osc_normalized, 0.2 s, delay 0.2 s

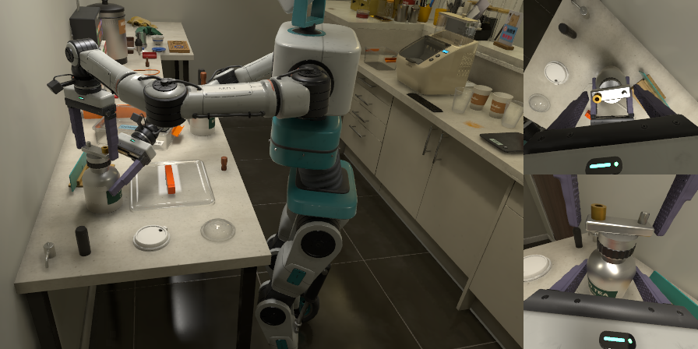R 595 191 873, 41 80 -45, 89 -45 0, 99. L 593 188 981, 0 0 -100, 93 -36 0, 108. Base. Camera 73 1150 1521, 6 -86 -50, -99 -11 7

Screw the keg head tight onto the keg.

[0.000, 0.000, 0.000, 0.000, 0.000, 0.000, -0.40, -0.003, -0.004, 0.000, 0.000, 0.000, 0.000, -0.27, 0.000, 0.000, 0.000]
